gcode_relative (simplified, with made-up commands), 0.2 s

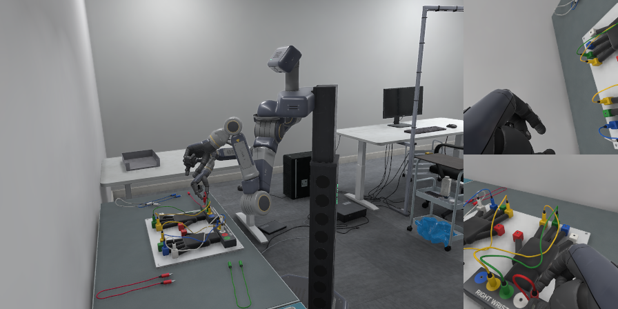R 433 140 850, -43 36 -82, 64 77 0, 1, tips 15 36 124, 16 58 125, 7 44 64, -10 42 57, -22 42 52. L 321 448 1075, 20 61 -76, -95 31 0, 11, tips 15 -28 125, 15 -65 125, 6 -44 74, -10 -41 66, -21 -39 60. Base. Camera -264 1507 1451, 36 -90 -25, -93 -36 -4

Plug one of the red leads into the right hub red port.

T1 G91 G1 X-0.3 Y-0.3 Z-1.3 A-0.2 B-0.2 C0.0 S0.0
T2 G91 G1 X0.0 Y0.0 Z0.0 A0.0 B0.0 C0.0 S11.5
